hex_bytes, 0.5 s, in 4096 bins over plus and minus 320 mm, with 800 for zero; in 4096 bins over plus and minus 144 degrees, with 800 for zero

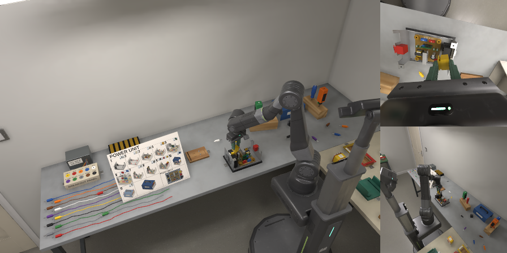R 172 1306 1237, -1 100 0, -81 -1 -58, 26. Base. Camera 1470, -5 67 74, 100 8 0

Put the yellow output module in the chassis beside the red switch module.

7F85227EE8028008A6FFF800800800
